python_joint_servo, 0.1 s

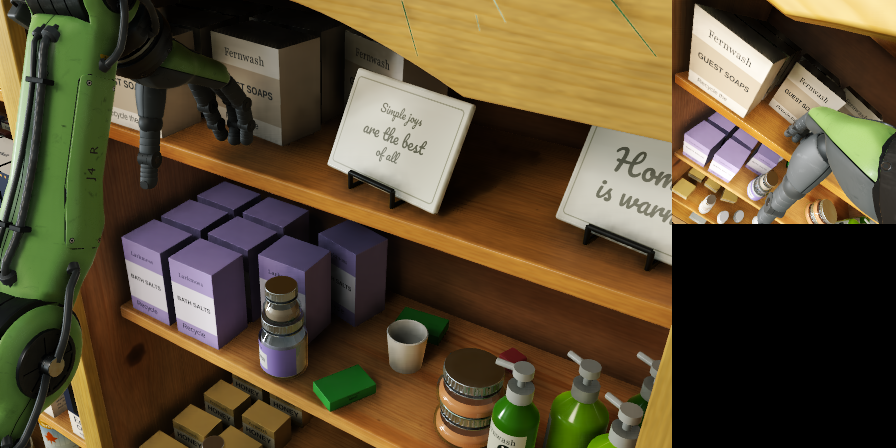R joints 124 -5 29 -114 6, 596 -98 309, 5 1 -100, 100 0 5, 96, tips 15 -12 123, 21 106 124, 4 106 125, -13 107 122. Torso joints 845. Camera 97 -580 617, 74 45 -50, 52 -85 0
arm.servo_j([2.172, -0.092, 0.513, -1.990, 0.100])
arm.gripper.move(0.096)
arm.move_thumb(0.015, -0.012, 0.123)
arm.move_index(0.021, 0.106, 0.124)
arm.move_middle(0.004, 0.106, 0.125)
arm.move_ring(-0.013, 0.107, 0.122)
torso.move(0.845)

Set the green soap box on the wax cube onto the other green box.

arm.servo_j([2.061, -0.089, 0.771, -1.996, 0.129])
